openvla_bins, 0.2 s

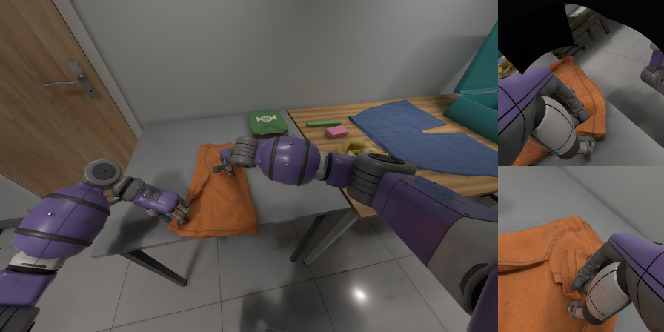R -80 19 634, -8 64 77, -41 -72 56, 19, tips 16 30 124, 21 63 126, 4 65 125, -13 63 122. L -223 167 508, 15 72 68, -99 6 16, 20, tips 15 -29 124, 21 -64 125, 4 -65 125, -13 -63 122. Base. Head -11 47. Camera 1284, 0 -68 -73

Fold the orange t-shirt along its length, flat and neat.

128 128 128 128 128 128 43 128 129 128 128 128 128 128 128 128 128 125 128 129 128 128 128 135 120 33 128 126 128 128 130 128 128 131 128 128 129 128 128 128 128 128 128
